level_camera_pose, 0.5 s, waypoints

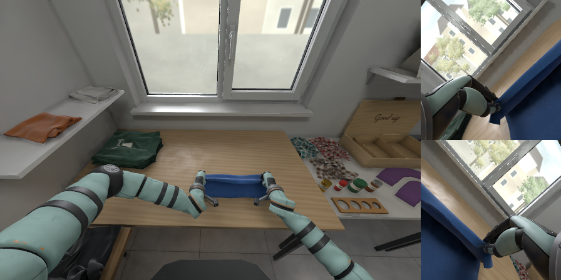R 260 606 397, 5 85 52, 9 -52 85, 0, tips 9 33 104, 17 45 105, 4 46 106. L -39 605 404, 1 85 53, -2 53 -85, 0, tips 14 -32 105, 18 -45 106, 3 -43 104. Base. Head 0 40. Camera 1531, 0 66 75, 100 0 0
R565652349505585552509448585000t500500500i500500500m500500500 L490651351501585553498553415000t500500500i500500500m500500500 B500500500 E500500

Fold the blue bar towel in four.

R565660344504582557507443582000t506520492i499488495m500492496 L490660345501582557498557418000t501480492i498517493m501503498
